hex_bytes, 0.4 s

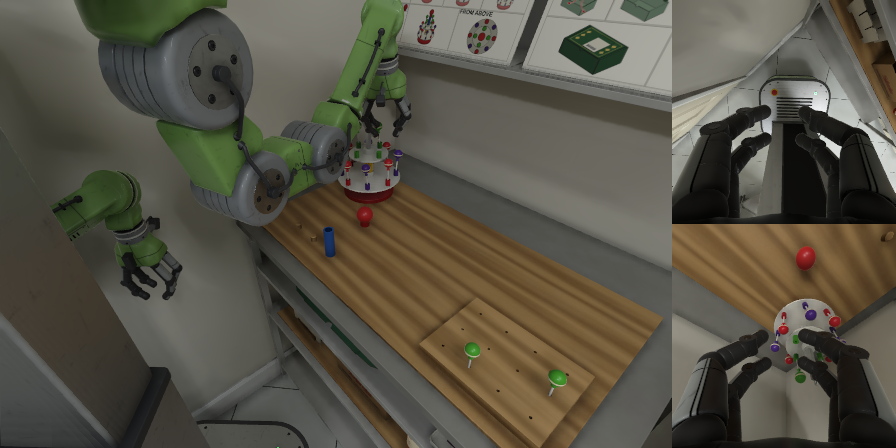R 101 368 870, 7 97 23, -98 3 18, 32, tips 18 -24 147, 18 24 147, -18 24 147, -18 -23 147. L -428 595 582, 0 100 0, 100 0 -5, 29, tips 18 23 147, 18 -22 146, -18 -22 146, -18 23 146. Base. Camera 619, -3 60 80, 100 6 0

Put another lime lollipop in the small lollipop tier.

B8457E82A91379DAF7BE5800800800800800800800800800800800800800800800800800800C47800800800800800800800800800800800800800800800
